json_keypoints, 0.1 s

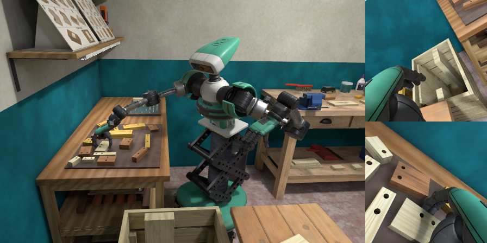R 714 -158 27, 0 0 -100, 79 -61 0, 56, tips 16 12 124, 24 82 125, 6 83 126, -10 40 66, -21 39 60. L 294 494 200, 1 0 -100, -95 31 -2, 96, tips 15 12 123, 21 -106 124, 4 -106 125, -13 -107 122, -28 -104 102. Base. Camera 1024 1011 649, -54 -75 -38, -82 57 3
{"right": {"points": [714.1, -158.3, 147.3, 683.5, -135.3, 27.5, 743.7, -181.2, 27.2], "thumb": [15.6, 11.6, 124.4], "index": [24.1, 81.7, 125.3], "middle": [6.1, 82.8, 125.5], "ring": [-9.7, 39.9, 66.1], "little": [-21.1, 38.9, 59.6]}, "left": {"points": [292.4, 494.6, 320.0, 238.9, 511.8, 199.1, 349.4, 476.3, 200.9], "thumb": [15.1, 12.0, 123.1], "index": [21.1, -105.7, 124.2], "middle": [4.0, -106.2, 125.3], "ring": [-12.5, -106.9, 121.5], "little": [-28.1, -104.4, 102.2]}, "base": [0.0, 0.0, 0.000]}

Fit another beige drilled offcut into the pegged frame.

{"right": {"points": [713.3, -158.0, 143.9, 686.0, -137.4, 24.0, 739.7, -178.3, 23.8], "thumb": [14.5, 14.9, 124.4], "index": [24.1, 76.7, 125.3], "middle": [6.1, 77.8, 125.5], "ring": [-9.7, 40.4, 65.8], "little": [-20.8, 38.8, 59.6]}, "left": {"points": [292.3, 494.5, 320.0, 238.8, 511.7, 199.2, 349.3, 476.2, 200.9]}}
